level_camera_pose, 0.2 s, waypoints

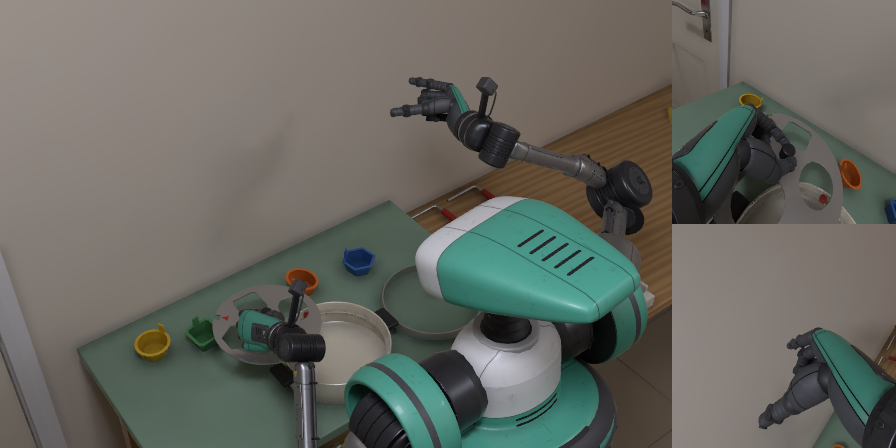R 111 922 1444, -94 8 33, 34 3 94, 72, tips 15 -12 123, 15 106 124, 6 44 75, -10 40 66, -21 39 60. L -162 1297 1258, 11 58 81, 99 1 -14, 7, tips 15 -31 124, 15 -61 125, 7 -45 62, -10 -43 56, -22 -42 51. Base. Camera 2286, -1 65 76, 100 2 0
R528731611406508533534503594072t500500500i500500500m500500500r500500500l500500500 L460824565511558581599501486007t500500500i500500500m500500500r500500500l500500500 B500500500

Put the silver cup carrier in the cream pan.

R528730611406508533534503594071m500499500 L465825567525558578595500469000t503479493i503520492l501500500
